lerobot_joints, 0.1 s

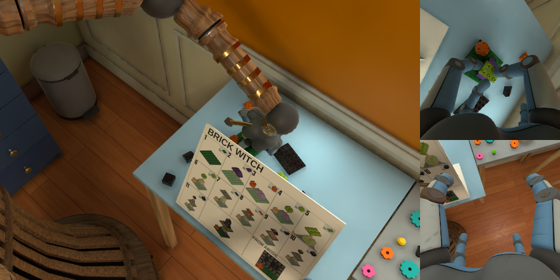R joints 26 16 0 122 19 -112 101, 645 -417 236, 49 9 -87, -36 -89 -29, 195, tips 0 -110 179, 109 0 179, 0 109 179, -109 0 179. L joints 17 79 -119 70 80 -82 -5, 727 179 50, -8 40 -91, -42 81 40, 17, tips 0 24 164, 35 1 180, 1 -12 157, -140 0 161. Torso joints 425. Base. Camera 460 -470 1198, 10 50 -86, 97 -22 -2
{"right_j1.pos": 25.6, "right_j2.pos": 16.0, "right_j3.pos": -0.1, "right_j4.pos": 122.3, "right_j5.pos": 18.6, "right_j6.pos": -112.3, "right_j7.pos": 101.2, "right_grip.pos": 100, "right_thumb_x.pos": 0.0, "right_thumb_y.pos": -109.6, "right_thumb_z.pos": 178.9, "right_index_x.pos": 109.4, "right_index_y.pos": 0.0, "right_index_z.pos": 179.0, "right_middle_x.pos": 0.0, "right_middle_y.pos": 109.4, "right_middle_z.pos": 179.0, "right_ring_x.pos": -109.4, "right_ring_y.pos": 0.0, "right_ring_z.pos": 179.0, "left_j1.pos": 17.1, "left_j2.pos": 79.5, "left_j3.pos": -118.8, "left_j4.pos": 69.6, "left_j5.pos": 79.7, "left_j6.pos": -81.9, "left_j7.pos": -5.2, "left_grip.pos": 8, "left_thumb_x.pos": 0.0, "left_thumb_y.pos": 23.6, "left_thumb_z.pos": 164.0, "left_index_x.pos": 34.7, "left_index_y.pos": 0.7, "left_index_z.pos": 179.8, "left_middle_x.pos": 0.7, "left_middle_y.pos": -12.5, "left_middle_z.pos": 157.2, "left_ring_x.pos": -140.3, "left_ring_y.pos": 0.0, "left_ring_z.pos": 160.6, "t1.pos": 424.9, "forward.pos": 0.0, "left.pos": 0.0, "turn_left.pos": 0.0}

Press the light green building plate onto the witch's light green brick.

{"right_j1.pos": 25.6, "right_j2.pos": 16.0, "right_j3.pos": -0.1, "right_j4.pos": 122.3, "right_j5.pos": 18.6, "right_j6.pos": -112.3, "right_j7.pos": 101.2, "right_grip.pos": 100, "right_thumb_x.pos": 0.0, "right_thumb_y.pos": -109.6, "right_thumb_z.pos": 178.9, "right_index_x.pos": 109.4, "right_index_y.pos": 0.0, "right_index_z.pos": 179.0, "right_middle_x.pos": 0.0, "right_middle_y.pos": 109.4, "right_middle_z.pos": 179.0, "right_ring_x.pos": -109.4, "right_ring_y.pos": 0.0, "right_ring_z.pos": 179.0, "left_j1.pos": 16.9, "left_j2.pos": 79.1, "left_j3.pos": -118.8, "left_j4.pos": 69.1, "left_j5.pos": 79.5, "left_j6.pos": -81.7, "left_j7.pos": -5.4, "left_grip.pos": 1, "left_thumb_x.pos": 0.0, "left_thumb_y.pos": 17.9, "left_thumb_z.pos": 160.6, "left_index_x.pos": 33.3, "left_index_y.pos": 0.7, "left_index_z.pos": 178.8, "left_middle_x.pos": 0.7, "left_middle_y.pos": -8.0, "left_middle_z.pos": 154.3, "left_ring_x.pos": -140.5, "left_ring_y.pos": 0.0, "left_ring_z.pos": 160.5, "t1.pos": 424.8, "forward.pos": 0.0, "left.pos": 0.0, "turn_left.pos": 0.0}
